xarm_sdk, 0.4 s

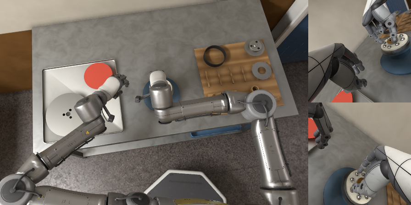R 585 216 116, 1 0 -100, 99 14 0, 18, tips 15 27 134, 17 75 135, 7 47 78, -10 43 70. L 571 359 113, 30 -16 -94, -84 43 -34, 22, tips 15 -32 134, 25 -70 136, 6 -69 136, -11 -70 131. Base. Camera 198 177 1138, 29 4 -95, 7 -100 -2
right.set_servo_cartesian([585.3, 216.5, 116.1, 179.7, 0.0, 98.0])
right.set_gripper_position(149)
right.move_thumb(14.7, 27.0, 134.0)
right.move_index(16.5, 75.4, 135.5)
right.move_middle(6.9, 47.3, 78.1)
right.move_ring(-10.5, 43.2, 70.4)
left.set_servo_cartesian([571.0, 359.4, 113.5, -159.9, 0.0, -117.3])
left.set_gripper_position(178)
left.move_thumb(15.4, -31.6, 134.3)
left.move_index(24.7, -69.6, 135.6)
left.move_middle(6.4, -69.3, 135.7)
left.move_ring(-11.2, -70.4, 131.3)
base.move(0.0, 0.0, 0.0)

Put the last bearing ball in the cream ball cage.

right.set_servo_cartesian([588.4, 131.7, 120.8, 180.0, 0.4, 98.8])
right.set_gripper_position(135)
right.move_thumb(14.7, 27.7, 133.9)
right.move_index(16.5, 73.4, 135.5)
right.move_middle(6.6, 47.3, 79.6)
right.move_ring(-10.4, 43.2, 70.4)
left.set_servo_cartesian([571.1, 358.9, 113.7, -160.0, 0.0, -117.2])
left.move_thumb(15.0, -31.4, 134.3)
left.move_index(24.8, -69.0, 135.7)
left.move_middle(6.4, -69.5, 135.7)
left.move_ring(-11.3, -70.5, 131.3)
